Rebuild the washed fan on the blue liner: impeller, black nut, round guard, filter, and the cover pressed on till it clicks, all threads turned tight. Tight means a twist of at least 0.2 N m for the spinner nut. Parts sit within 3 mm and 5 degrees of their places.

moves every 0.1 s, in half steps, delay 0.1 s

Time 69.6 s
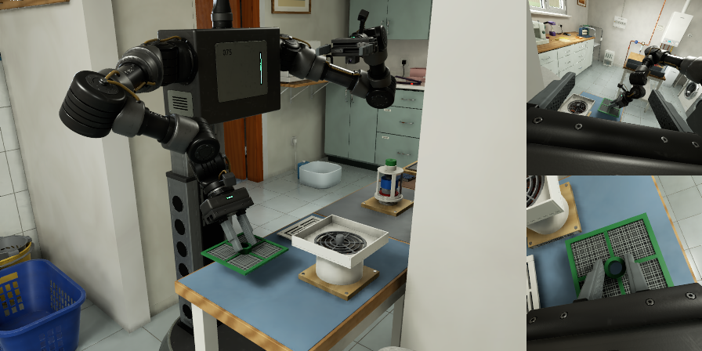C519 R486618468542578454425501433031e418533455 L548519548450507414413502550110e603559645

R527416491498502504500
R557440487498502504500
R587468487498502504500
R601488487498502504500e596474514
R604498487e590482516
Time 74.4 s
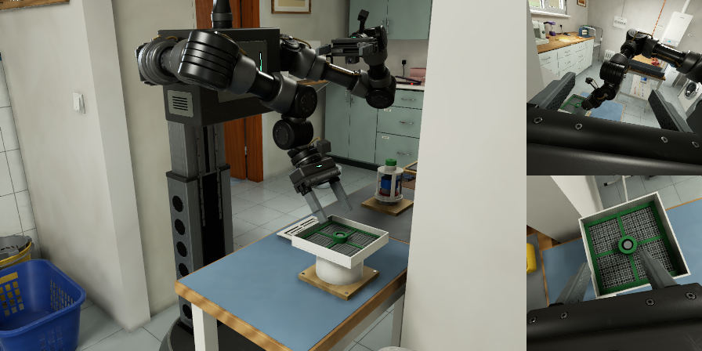C519 R537604474542578454426500433074e472518466 L548519548450507414414502550110e603559645

R489500610500494500500e604452580
R487506609500496500500e616444608
R486518604499496501500e614464620
R488534597499496501500e606488626
R488560580500496500500e586532608
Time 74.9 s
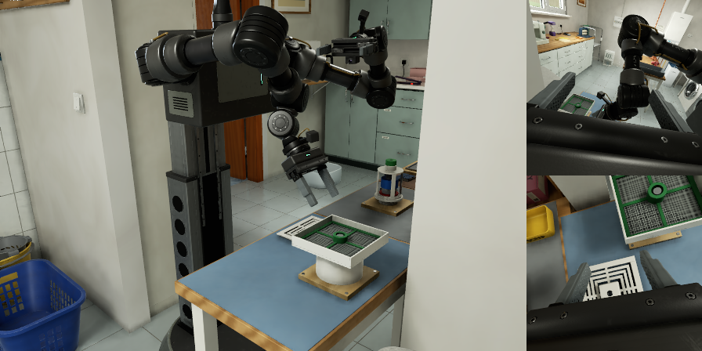C519 R534606501545577455429500429074e497508487 L548519548450507414413502550110e603559645

R491580561500496500500
R493578539
R497562525500498500500
R497534511
R497512506
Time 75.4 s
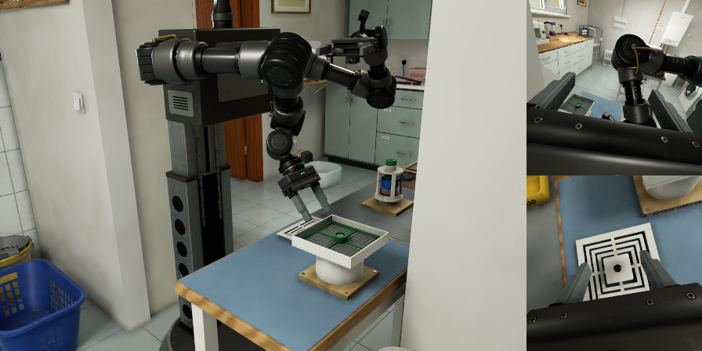C519 R533623514546577456431500427074e511522506 L548519548450507414413501550110e603559645

hold
hold
hold
R502520496
R503540494
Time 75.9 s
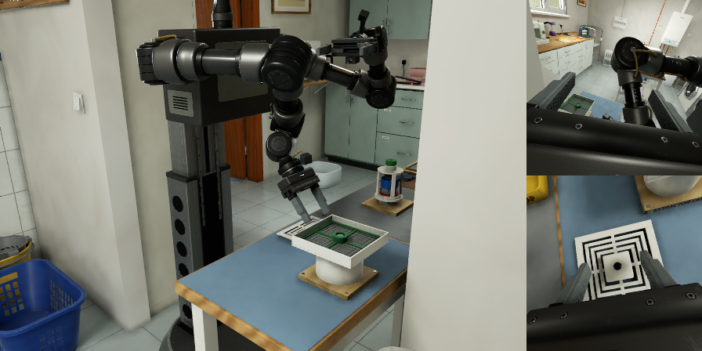C519 R532624514546577456431500427074e511523506 L548519548450507414413502550110e603559645

R504544493
R504534496500500500460
R503518497500498500460e491522484
R500508500500498500460
R500502500501500499460
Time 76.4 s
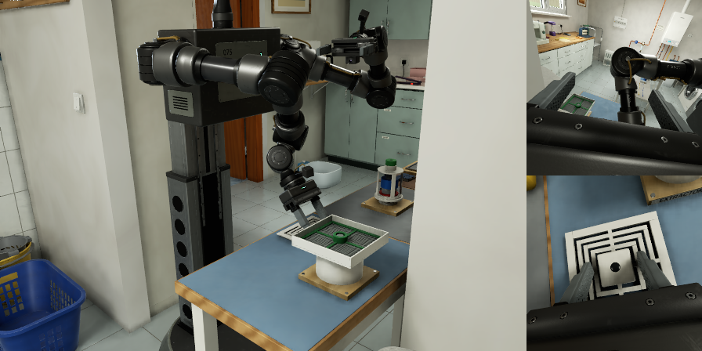C519 R533632513546577456432499427059e510531504 L548519548450507414413502550110e603559645

R500500500501500499460
R500500500500500500490
R500500500500500500490
R500500500500500500490
hold
hold
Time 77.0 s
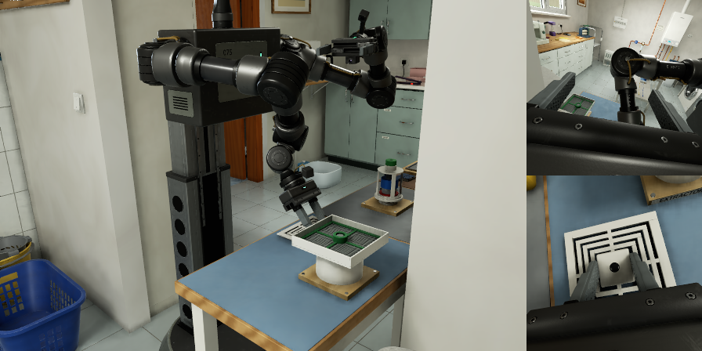C519 R533632513546577456432500427047e509532503 L548519548450507414413502550110e603559645

hold
hold
R498468507
R498436516
R498406521e519416532
R497396523e519388549
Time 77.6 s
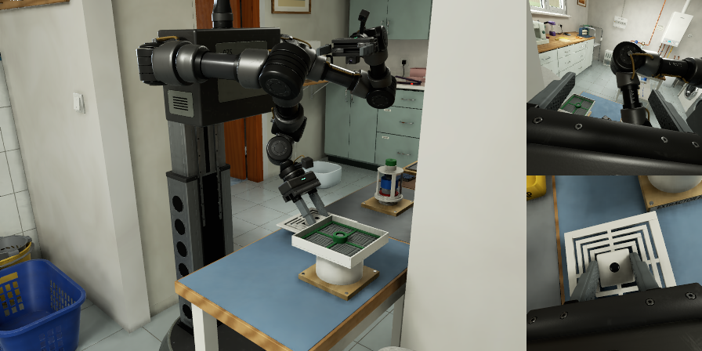C519 R533624515546577457432500427047e510527504 L548519548450507414413501550110e603559645

R497390517e509374547
R497396506e490384521
R504420466
R508450424
R511476393
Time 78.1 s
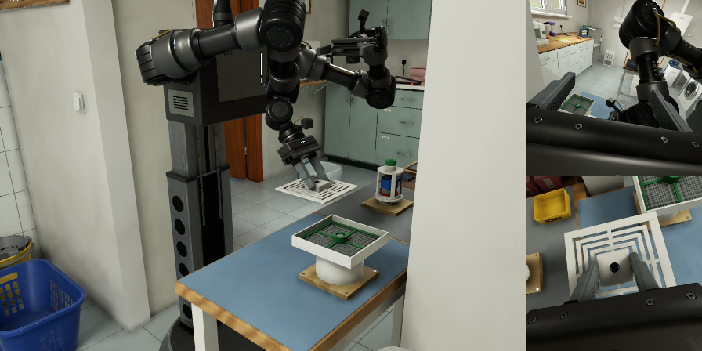C519 R533600514546577456432499427047e509500509 L548519549450507414413502550110e603559645

R513492386
R511500387e397522377
R513498391e390532387
R511498390e392534404
R513500389e403526427
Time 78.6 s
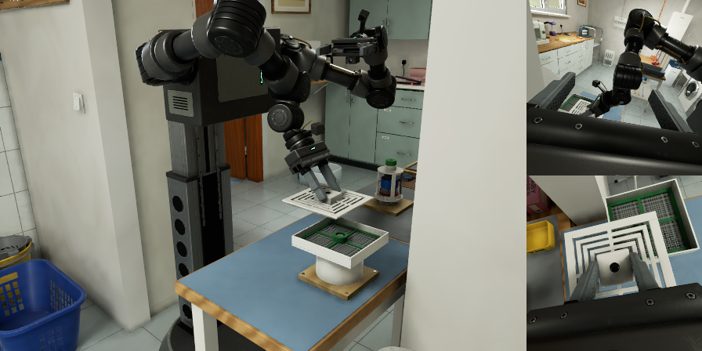C519 R537598485546577457432500427047e485502478 L548519548450507414413502550110e603559645

R511502390e417524444
R511506398e423540451
R509518428e449546466
R502530459
R503524486
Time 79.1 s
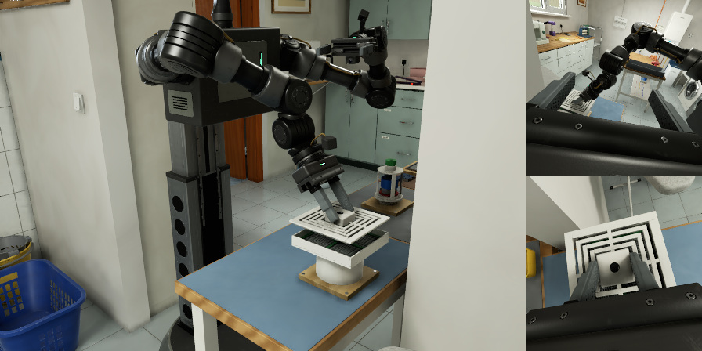C519 R539601461546577457432500427047e465510463 L548519548450507414413502550110e603559645

R501510499
hold
hold
hold
R500504500
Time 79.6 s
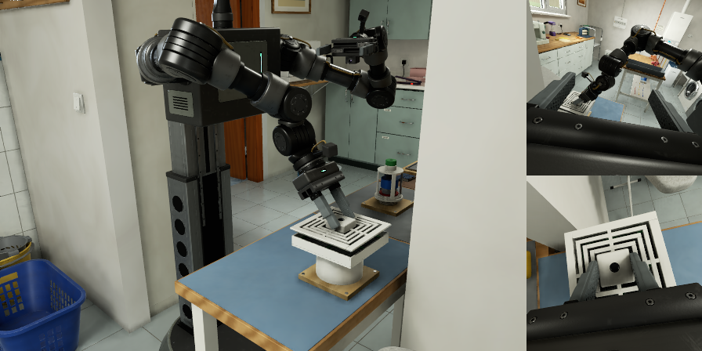C519 R539603460546577457432500427047e464513462 L548519548450507414413502550110e603559645

R500510500
R500514500
R500514500
R499516501
R499518501
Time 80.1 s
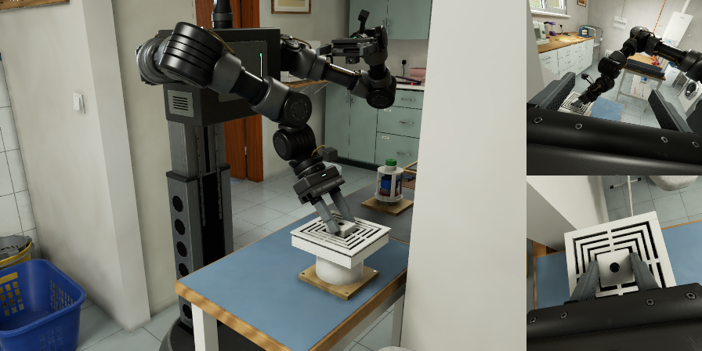C519 R540606460546577457432500427047e464515462 L548519548450507414413502550110e603559645

R500518500
R499524501500500500500
R499530501
R500534500
hold
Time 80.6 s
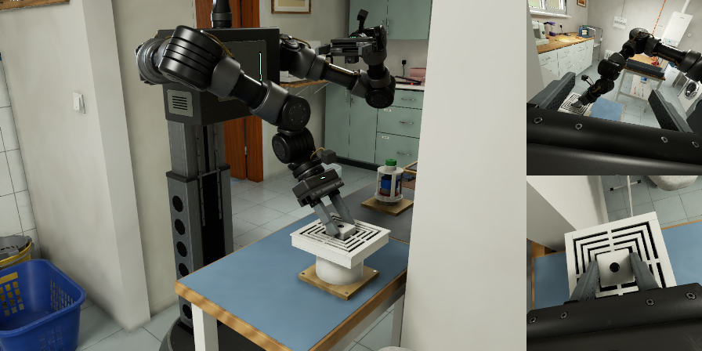C519 R539607460547576455432499427047e464517462 L547519548450507414413502550110e603559645

R499534501
hold
hold
R499522501
R499512501
R499502501
